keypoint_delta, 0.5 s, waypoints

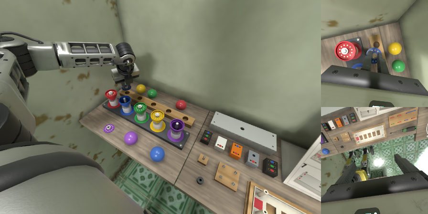R 379 106 -59, 0 100 0, 84 0 -55, 110. L -173 390 534, -22 91 36, 85 0 52, 16. Base. Head 33 46. Camera 1317, 0 72 70, 100 0 0

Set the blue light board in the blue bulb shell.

R500500499499500501499500501 L510476414492499497502499499 B499500500 E500500
